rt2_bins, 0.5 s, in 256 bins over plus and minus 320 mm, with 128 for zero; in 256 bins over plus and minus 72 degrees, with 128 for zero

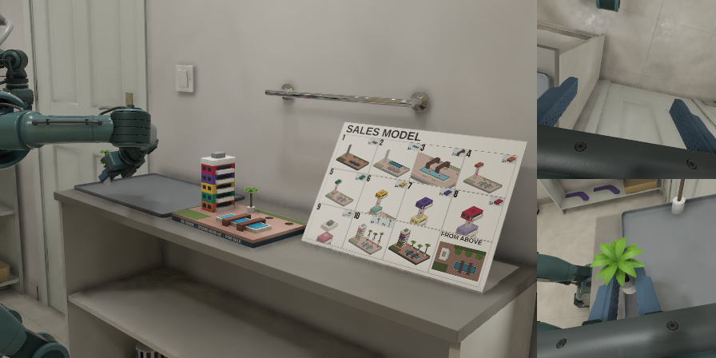R 413 -88 866, -7 80 -59, 100 9 0, 19. L 324 262 985, 0 0 -100, 0 100 0, 110. Base. Camera -482 -1540 1216, 72 66 -21, 68 -74 2

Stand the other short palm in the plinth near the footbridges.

0 134 105 171 128 128 110 233 128 128 128 128 128 128 0 128 128 128
